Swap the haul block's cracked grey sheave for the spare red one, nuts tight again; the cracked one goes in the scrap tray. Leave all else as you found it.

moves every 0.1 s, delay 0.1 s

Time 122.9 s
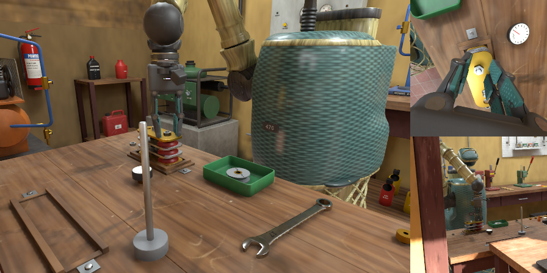C517 R479544407500600500403500476034e494409498

R493483509500471500504e471509531
R485483518500458500500e457517544
R478489525500451500500e449525550
R474495528500448500500e448531550
R474499529501448500500e450535549
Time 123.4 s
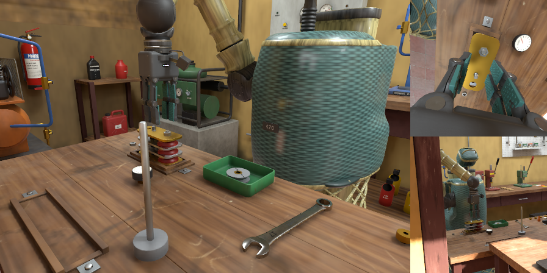C517 R473537414500600500435499424038e476415517

R475501529501448500500e455538547
R475501529501449500500e460540546
R475501529501449500500e466540544
R475501528501450500500e471540541
R476502528501450500500e475540540
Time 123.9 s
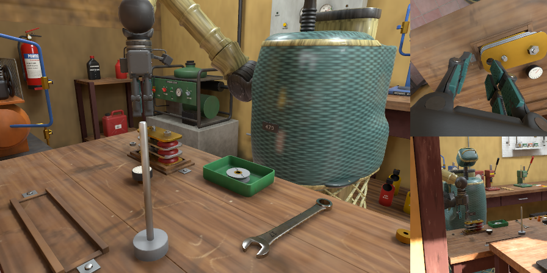C517 R458537430500600500527500404038e453437543

R478507526500450500500e478540535
R482518521500449501500e479539526
R488528514501448501500e479536515
R494535506501448500500e480532504
R499535501500452500500e483526498
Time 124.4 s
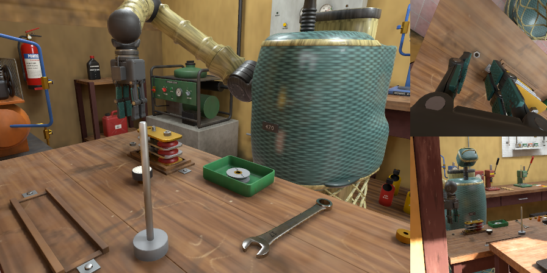C517 R447544443500600500594500467038e440459560

R501529500500462500500e487519496
R501519500500474500500e491513497
R501508500500488500500
hold
R501499500500500501500
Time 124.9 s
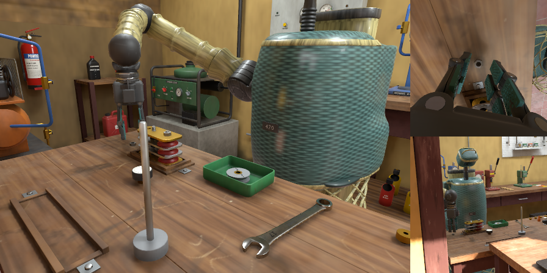C517 R447557443500600500596500527038e434468559

hold
hold
R499507500500498500492
R499513500500496500500
R499515500
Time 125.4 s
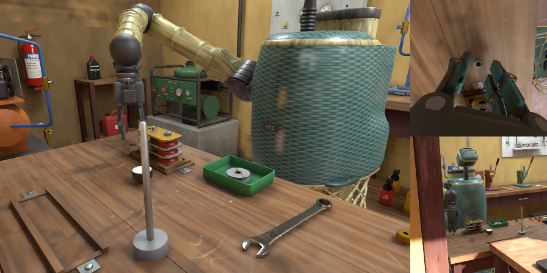C517 R447558443499600500596501529038e434468559

R500512500500499500500
R501507500500499500500
hold
hold
R500500500500500500470
